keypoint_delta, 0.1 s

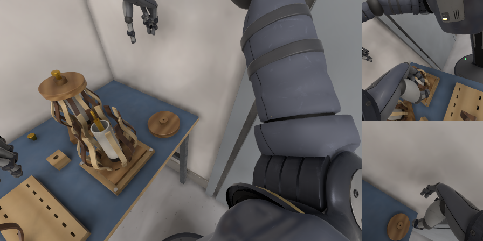R -124 186 553, 0 100 0, 53 0 85, 72, tips 15 3 125, 24 90 126, 7 90 125, -10 40 66, -21 39 59. L -336 292 126, 5 100 5, -93 7 -37, 11, tips 16 -28 124, 15 -66 126, 7 -44 74, -10 -40 66, -21 -39 59. Base. Camera 569, 0 73 68, 100 0 0

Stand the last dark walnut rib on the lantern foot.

R500500500t500500500i500500500m500500500r500500500l500500499 L470503467506501498491501507t500500500i500500500m500500500r500500500l499500500 B500500500
